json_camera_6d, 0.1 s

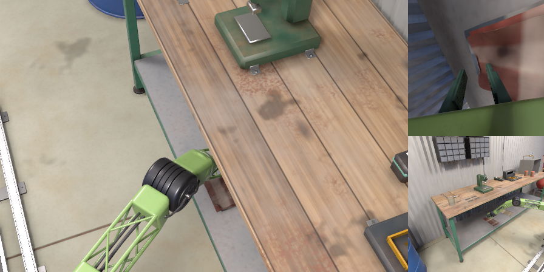R 272 127 2284, 68 19 71, -63 64 43, 40. Base. Camera 2168, 0 -60 -80
{"arm": {"position": [0.272, 0.127, 2.284], "rotation": [0.370, 0.743, -0.558, -0.634, 0.641, 0.433], "gripper": 0.040}, "base": [0.000, 0.000, 0.000]}

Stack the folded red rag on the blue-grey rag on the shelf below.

{"arm": {"position": [0.282, 0.124, 2.287], "rotation": [0.370, 0.743, -0.558, -0.634, 0.641, 0.433], "gripper": 0.040}, "base": [0.000, 0.000, 0.000]}
